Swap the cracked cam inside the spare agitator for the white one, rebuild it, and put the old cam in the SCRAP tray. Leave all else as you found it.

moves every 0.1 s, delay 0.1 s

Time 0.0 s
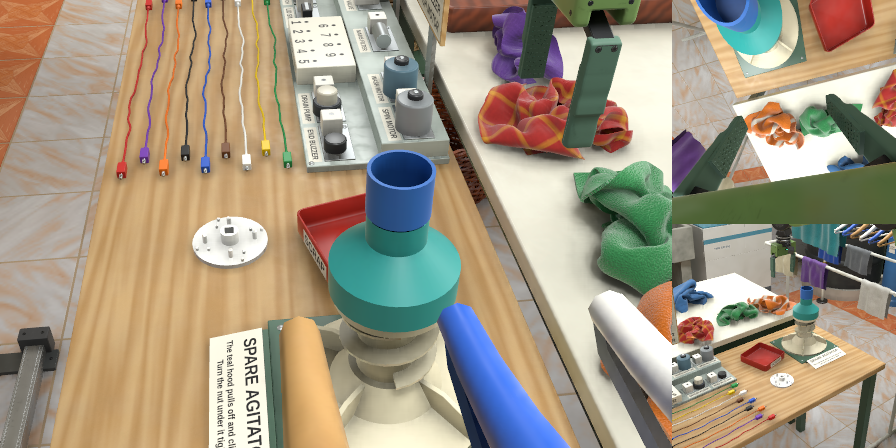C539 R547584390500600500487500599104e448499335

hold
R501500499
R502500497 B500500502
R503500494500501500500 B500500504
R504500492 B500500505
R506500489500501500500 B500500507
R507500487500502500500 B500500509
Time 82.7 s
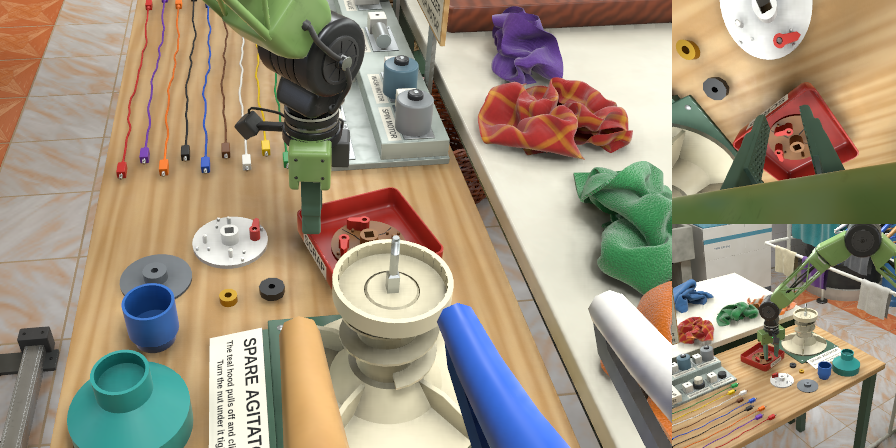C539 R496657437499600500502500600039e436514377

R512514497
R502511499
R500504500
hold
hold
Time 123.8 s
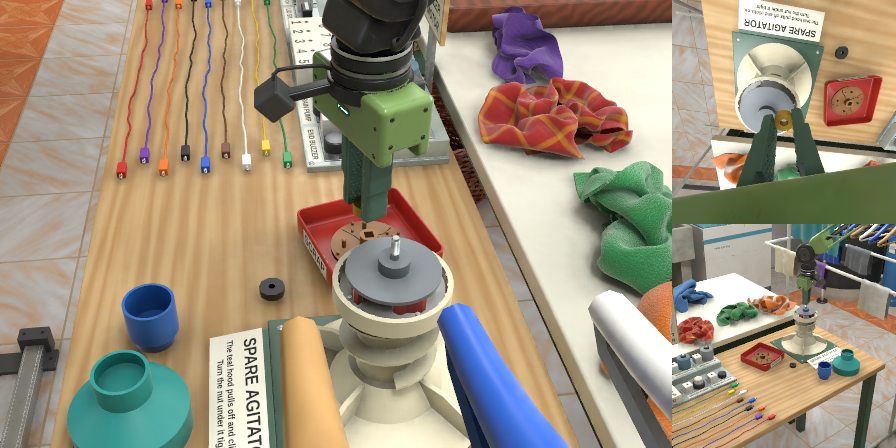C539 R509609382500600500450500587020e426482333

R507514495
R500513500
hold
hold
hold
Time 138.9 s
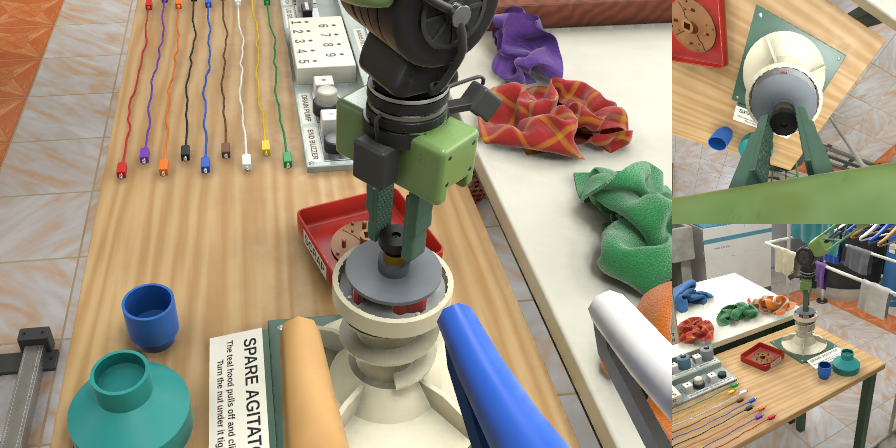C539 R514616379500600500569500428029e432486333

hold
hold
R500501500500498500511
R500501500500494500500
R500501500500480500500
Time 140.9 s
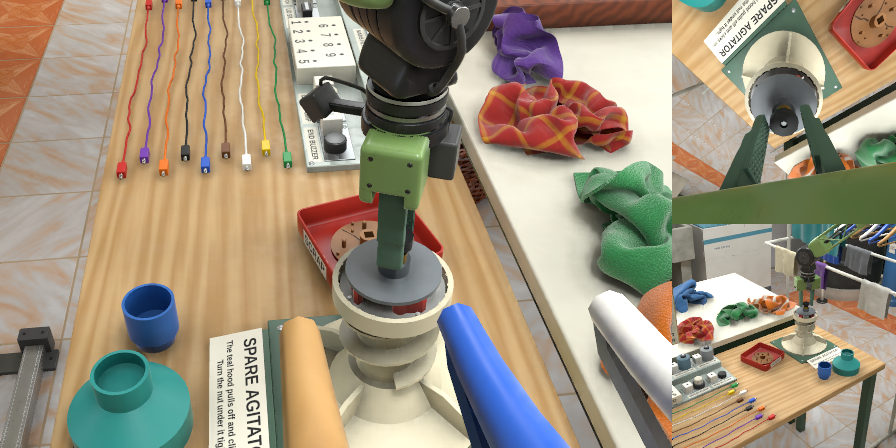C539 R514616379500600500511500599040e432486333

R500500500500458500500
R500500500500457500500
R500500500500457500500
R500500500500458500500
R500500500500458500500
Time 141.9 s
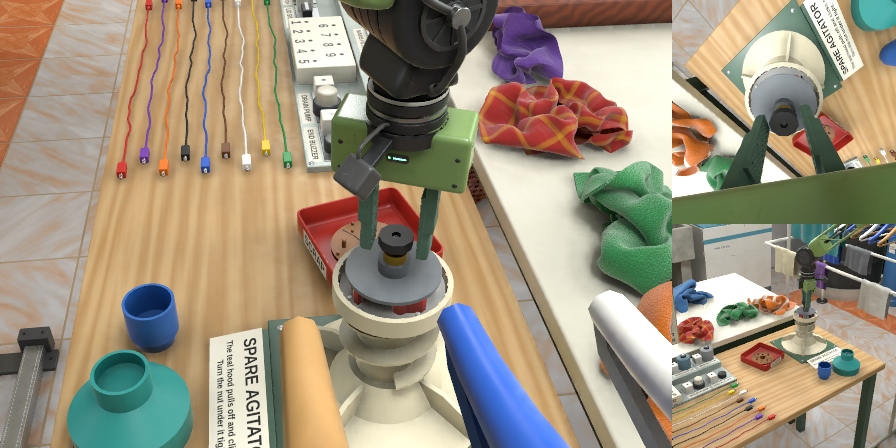C539 R514616379500600500401500511040e432486333

R500500500500458500500
R500500500500458500500
R500500500500458500500
R500500500500458500500
R500500500500458499500
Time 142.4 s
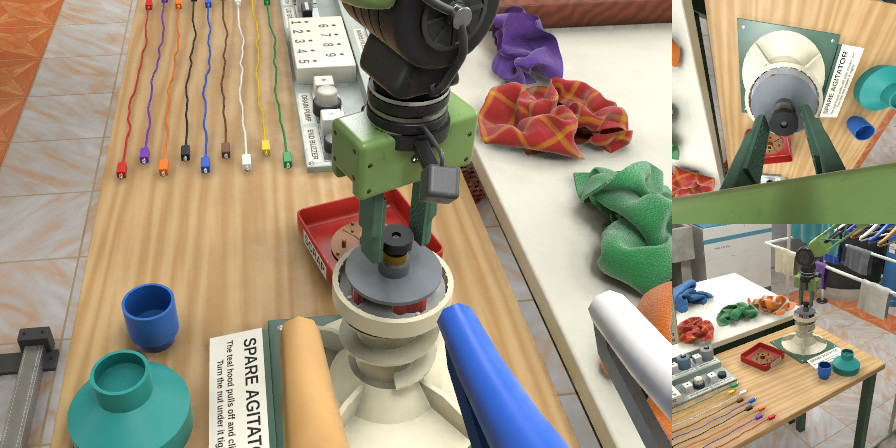C539 R514616379500600500417500445040e432486333

R500500500500458499500
R500500500500458500500
R500500500500457500500
R500500500500460500500
R500500500500475500500
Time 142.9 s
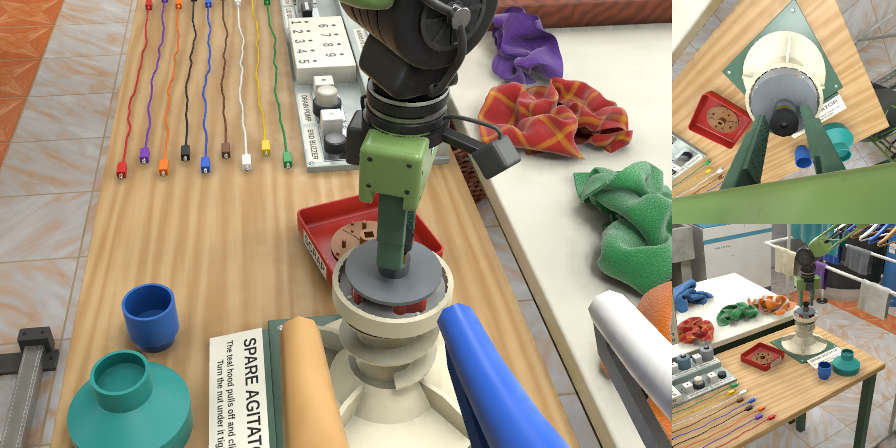C539 R514616379500600500480500402040e432486333

hold
R500500500500499500500
hold
R500500500500500500484
R500500500500502500500
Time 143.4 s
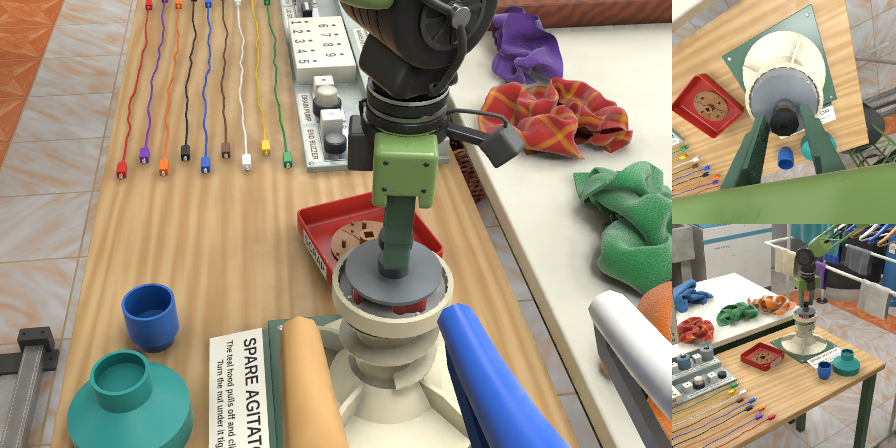C539 R514616379500600500495500400040e432486333

R500500500500506500500
R500500500500520500500
R500500500500534500500
R500500500500541500500
R500500500500542500500
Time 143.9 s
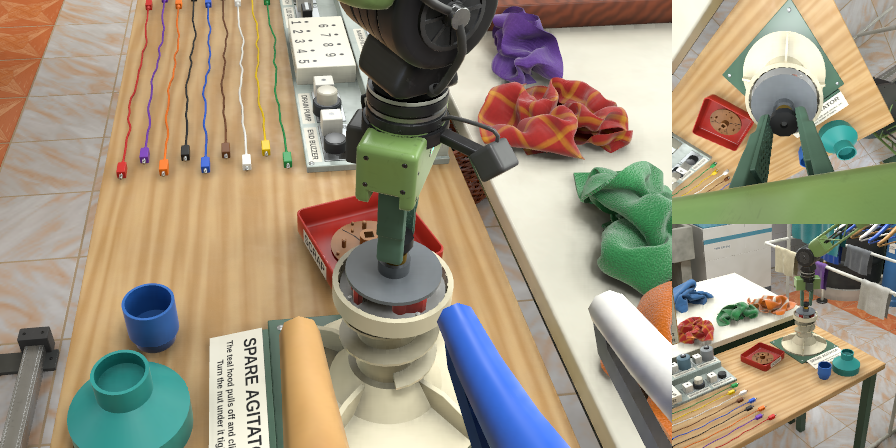C539 R514616379500600500453500412029e432486333

R500500500500542500500
R500500500500542500500
R500500500500543500500
R500500500500543500500
R500500500500542500500
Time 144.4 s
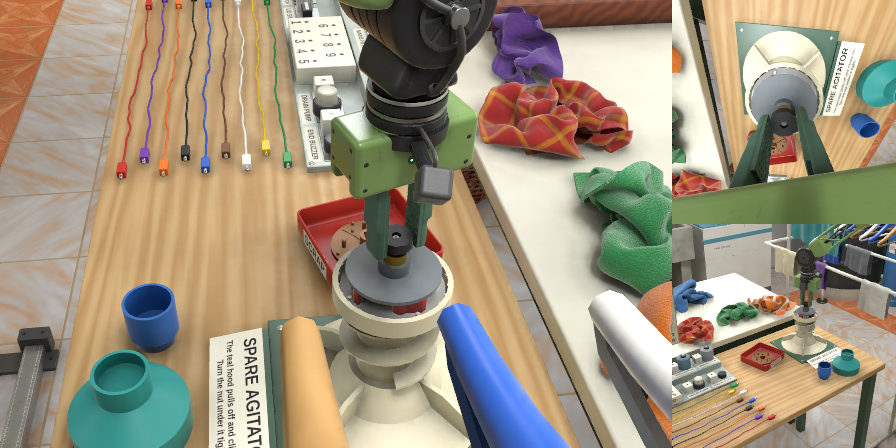C539 R514617379500600500407500463029e432486333

R500500500500542500500
R500500500500543500500
R500500500500543500500
R500500500500542500500
R500500500500542500500
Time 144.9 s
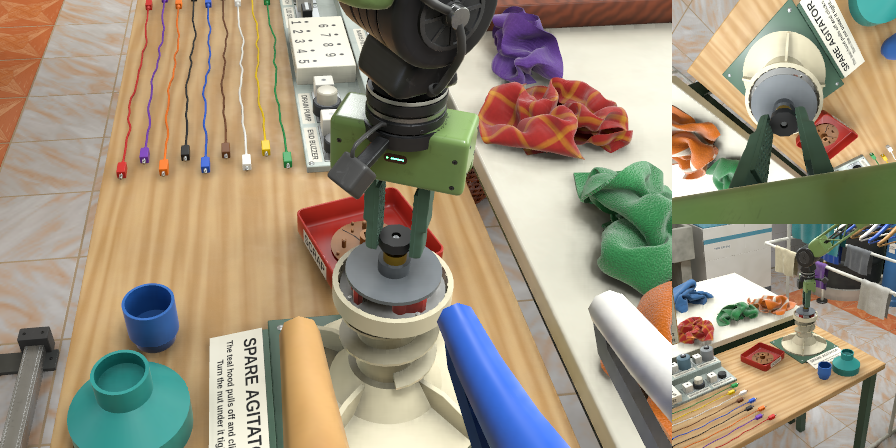C539 R514617378500600500408500539029e432486333

R500500500500542500500
R500500500500542500500
R500500500500543500500
R500500500500543500500
R500500500500542500500
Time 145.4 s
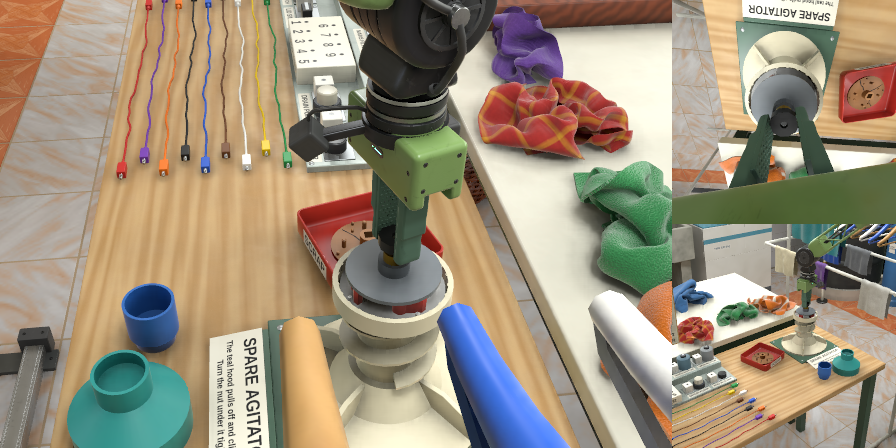C539 R514617379500600500470500595029e432486333

R500500500500542500500
R500500500500543500500
R500500500500543500500
R500500500500542500500
R500500500500542500500
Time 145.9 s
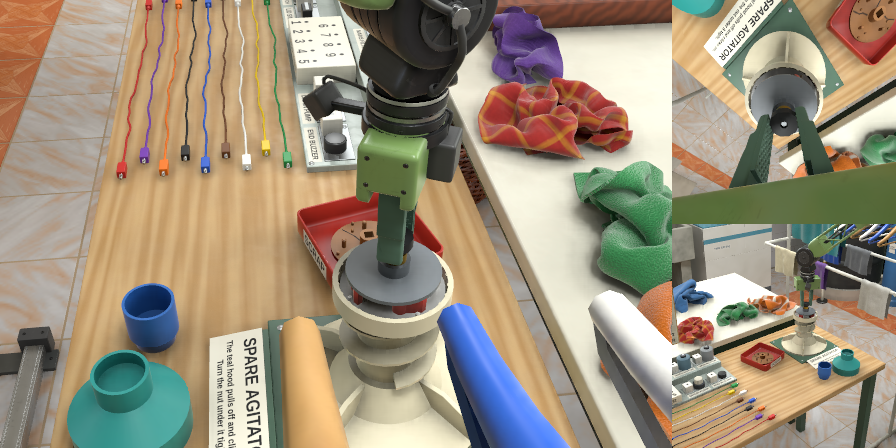C539 R514617379500600500545500589029e432486333

R500500500500542500500
R500500500500542500500
R500500500500543500500
R500500500500543500500
R500500500500542500500
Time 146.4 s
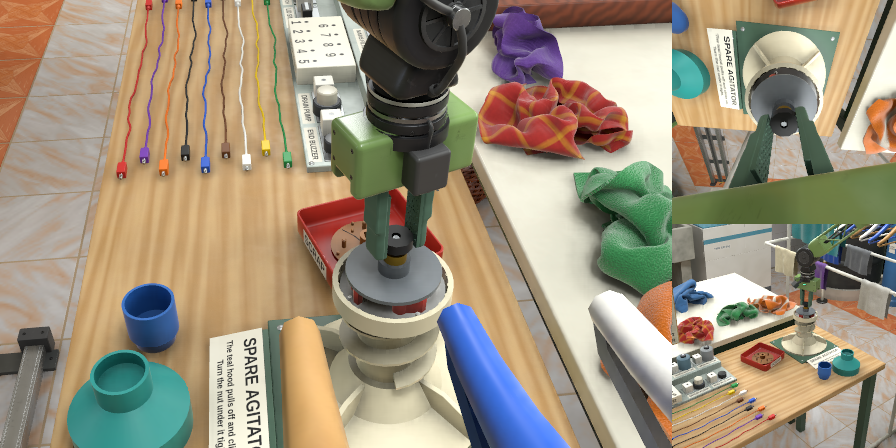C539 R514617379500600500592500538029e432486333

R500500500500542500500
R500500500500542500500
R500500500500543500500
R500500500500543500500
R500500500500542500500
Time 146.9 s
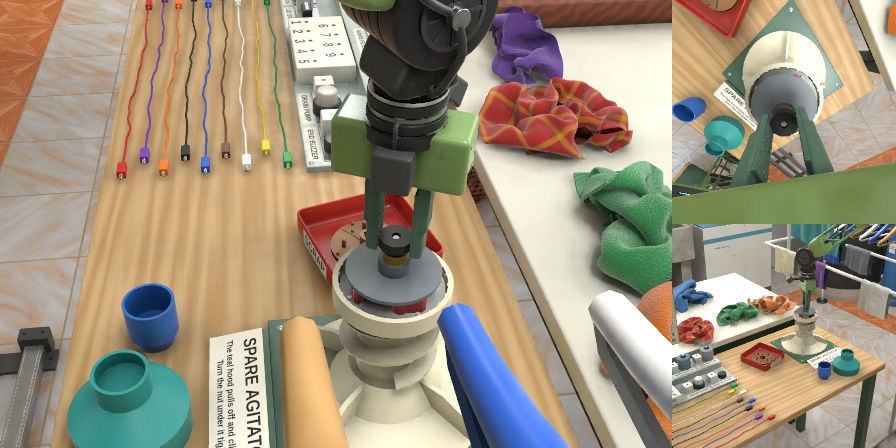C539 R514617379500600500593500462029e432486333

R500500500500539500500
R500500500500525500500
hold
hold
R500500500500500500500
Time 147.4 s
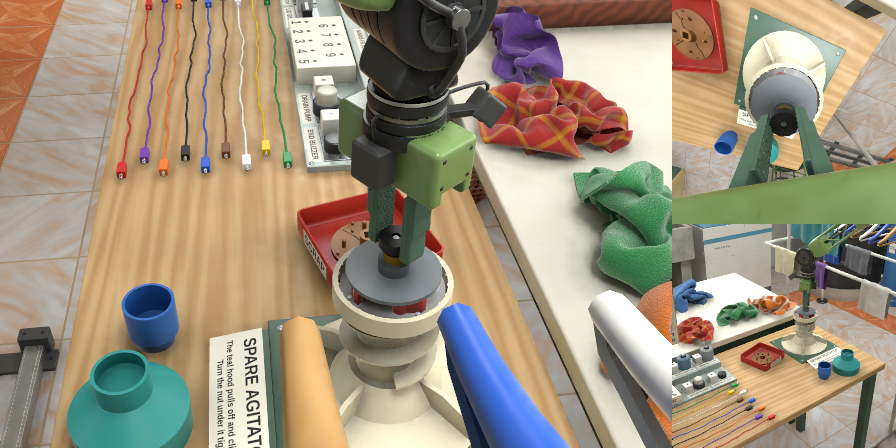C539 R514617379500600500567500426029e432486333

R500500500500500500511
R500500500500499500500
R500500500500494500500
R500500500500480500500
R500500500500466500500
R500500500500459500500
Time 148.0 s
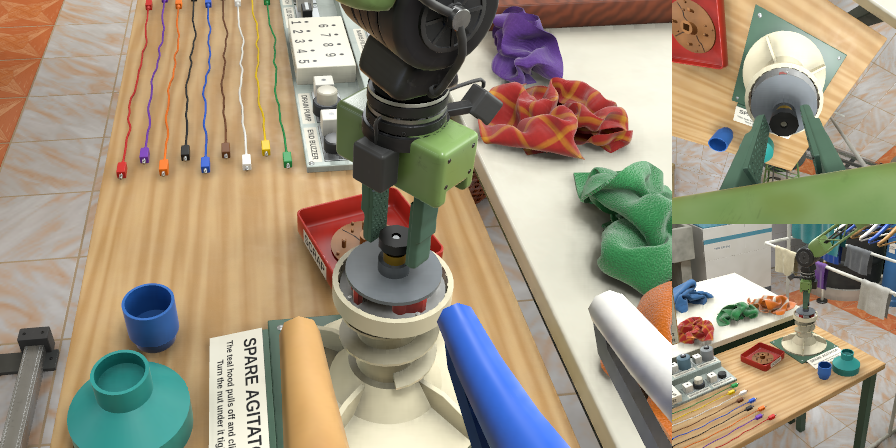C539 R514617379500600500580500440040e432486333

R500500500500458500500
R500500500500458500500
R500500500500458500500
R500500500500458500500
R500500500500458500500
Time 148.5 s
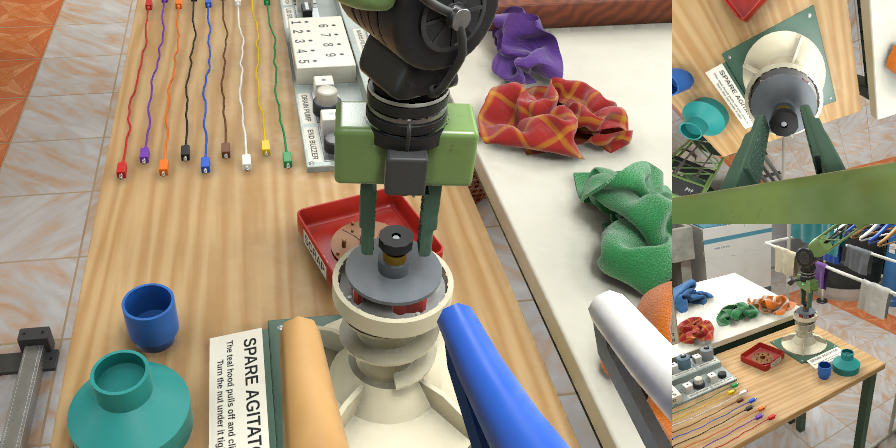C539 R514617379500600500600500506040e432486333

R500500500500458500500
R500500500500457500500
R500500500500457500500
R500500500500458500500
R500500500500458500500
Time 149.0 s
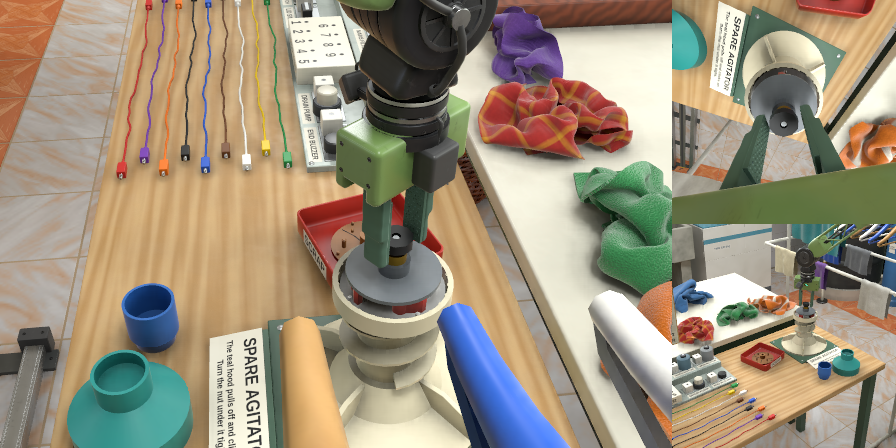C539 R514617379500600500567500575040e432486333

R500500500500458500500
R500500500500458500500
R500500500500458500500
R500500500500458500500
R500500500500457500500
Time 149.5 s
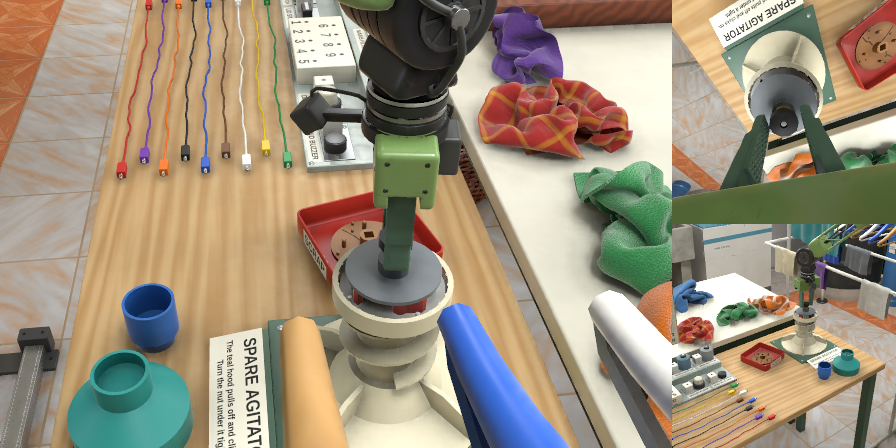C539 R514617379500600500488500599040e432486333

R500500500500457500500
R500500500500458500500
R500500500500458500500
R500500500500458500500
R500500500500458500500
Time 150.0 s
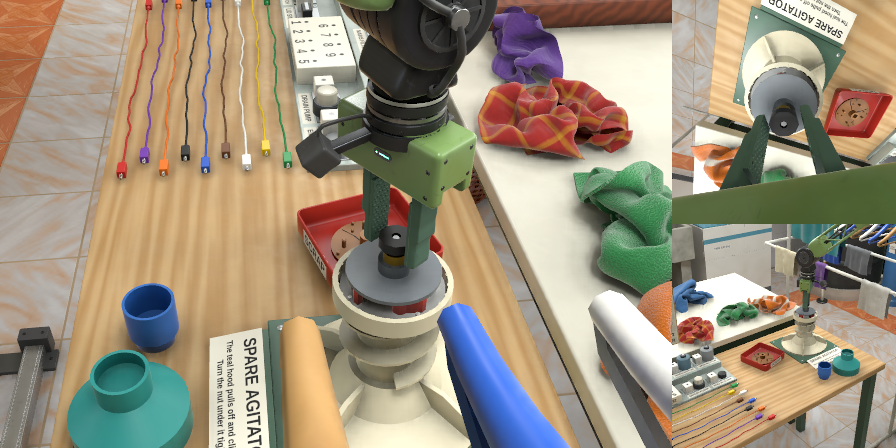C539 R514617379500600500426500567040e432486333

R500500500500458500500
R500500500500458500500
R500500500500457500500
R500500500500457500500
R500500500500458500500
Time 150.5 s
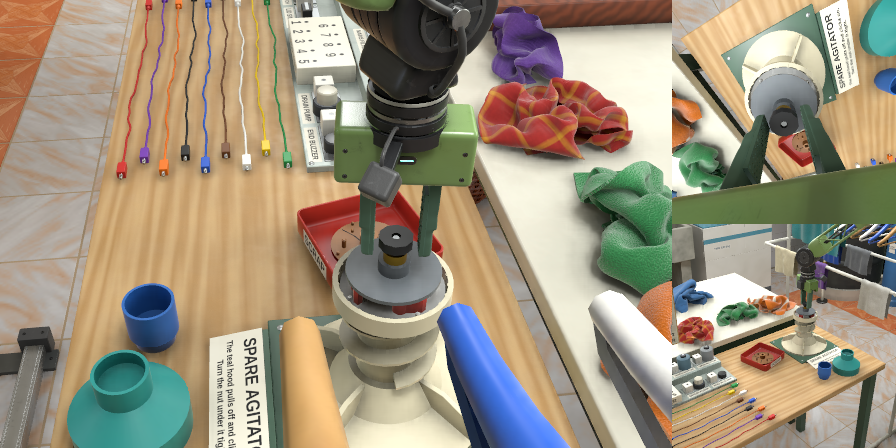C539 R514617379500600500400500496040e432486333

R500500500500458500500
R500500500500458500500
R500500500500458500500
R500500500500458500500
R500500500500458500500
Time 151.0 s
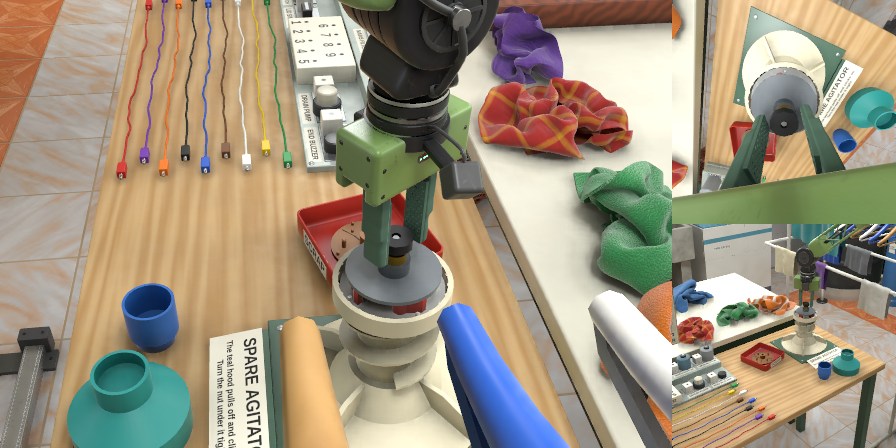C539 R514617379500600500438500422040e432486333

R500500500500457500500
R500500500500460500500
R500500500500475500500
hold
hold
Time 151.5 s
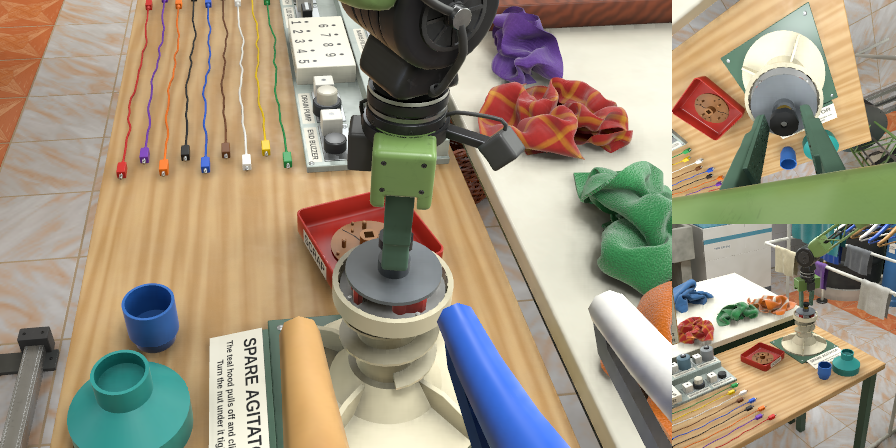C539 R514617379500600500493500400040e432486333

hold
R500500500500502500484
R500500500500506500500
R500500500500519500500
R500500500500534500500
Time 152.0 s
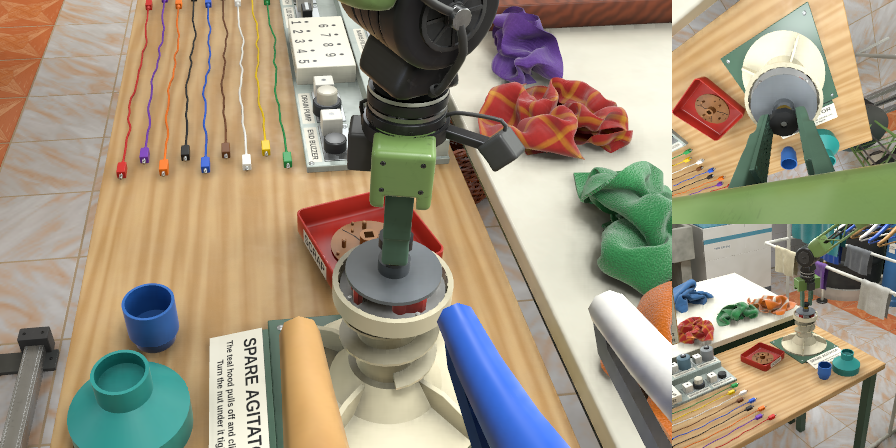C539 R514617379500600500487500401029e432486333

R500500500500541500500
R500500500500542500500
R500500500500542499500
R500500500500543500500
R500500500500543500500
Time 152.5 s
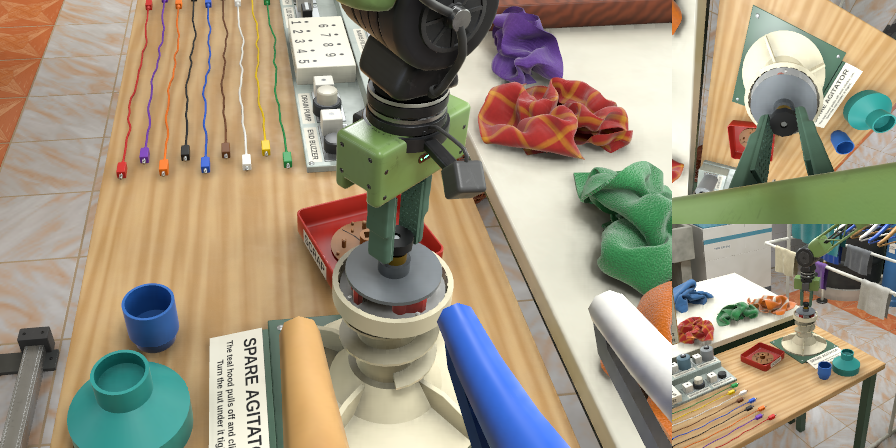C539 R514617379500600500418500442029e432486333

R500500500500542500500
R500500500500542500500
R500500500500542500500
R500500500500543500500
R500500500500543500500
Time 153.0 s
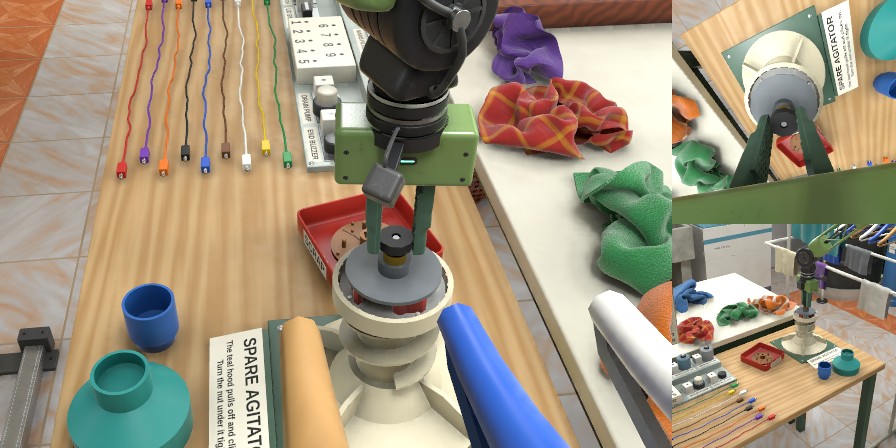C539 R514617379500600500400500509029e432486333

R500500500500542500500
R500500500500542500500
R500500500500542500500
R500500500500542500500
R500500500500543500500
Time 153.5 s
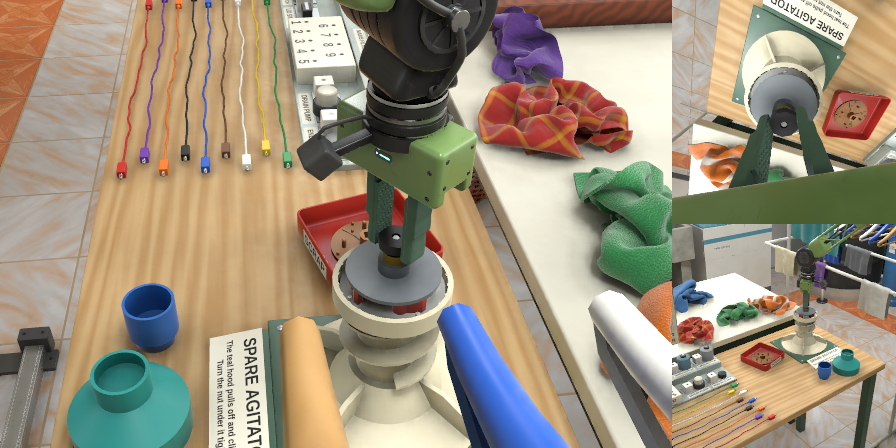C539 R514617379500600500435500576029e432486333

R500500500500543500500
R500500500500542500500
R500500500500542500500
R500500500500543500500
R500500500500543500500
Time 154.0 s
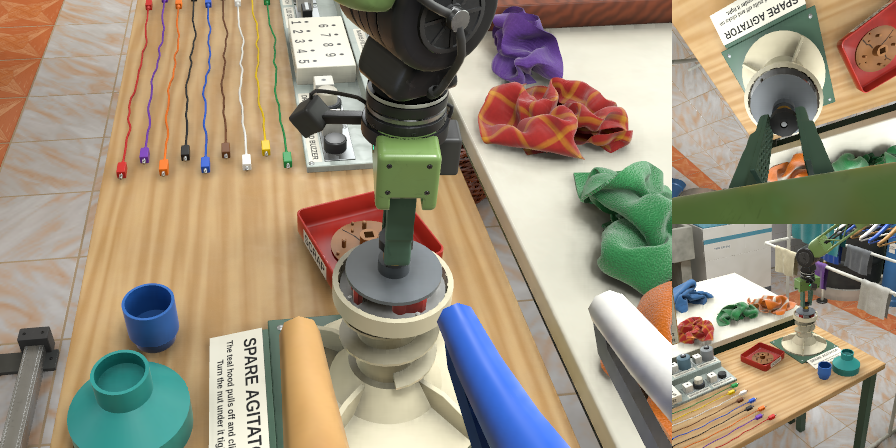C539 R514617379500600500508500600029e432486333

R500500500500542500500
R500500500500542500500
R500500500500542500500
R500500500500542500500
R500500500500543500500
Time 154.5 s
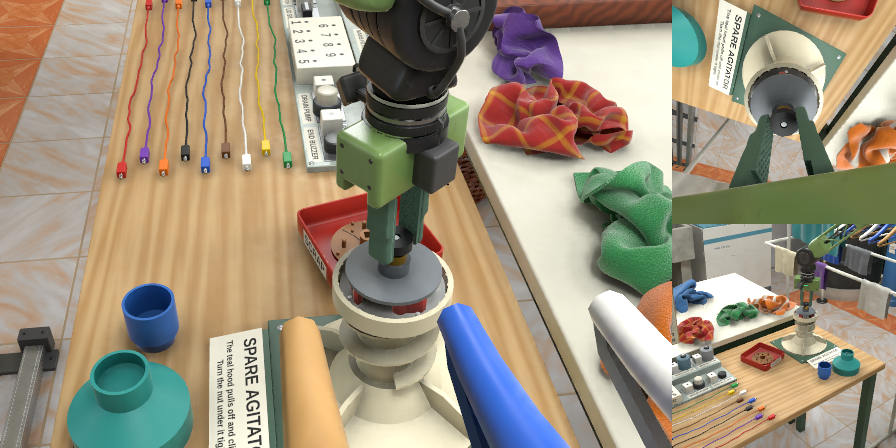C539 R514617379500600500576500565029e432486333

R500500500500543500500
R500500500500542500500
R500500500500542500500
R500500500500542500500
R500500500500542500500
